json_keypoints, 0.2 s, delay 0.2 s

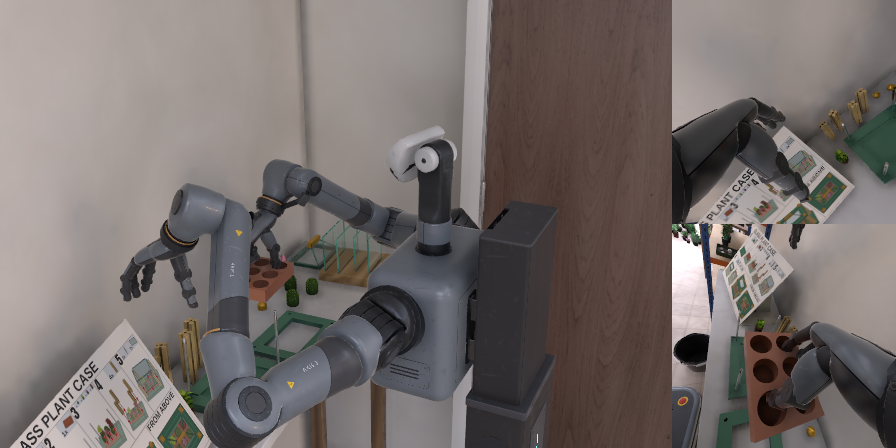R 463 -17 227, -19 9 -98, 49 87 -1, 38, tips 16 9 124, 27 81 125, 6 45 64, -14 42 57. L 450 300 332, 0 0 -100, -100 0 0, 96, tips 17 13 122, 29 -106 123, 6 -107 125, -18 -107 121. Camera -452 1290 1015, 44 -81 -39, -88 -47 -3
{"right": {"points": [485.1, -28.3, 344.0, 448.5, -42.4, 227.0, 476.8, 7.8, 226.3], "thumb": [16.1, 9.0, 123.7], "index": [26.7, 81.4, 125.0], "middle": [5.6, 45.0, 64.0], "ring": [-13.5, 42.5, 57.0]}, "left": {"points": [449.3, 299.7, 451.7, 391.6, 299.5, 331.6, 507.6, 299.6, 331.9], "thumb": [16.9, 12.7, 122.0], "index": [29.1, -106.0, 123.5], "middle": [5.6, -106.9, 124.6], "ring": [-18.0, -107.0, 121.0]}}

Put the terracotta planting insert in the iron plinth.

{"right": {"points": [488.0, 69.4, 328.2, 455.7, 63.4, 210.8, 477.3, 99.8, 210.6], "thumb": [20.4, 34.3, 120.5], "index": [24.7, 57.7, 120.8], "ring": [-13.3, 41.8, 57.2]}, "left": {"points": [448.9, 300.2, 451.7, 391.2, 299.8, 331.5, 507.2, 299.9, 331.9]}}
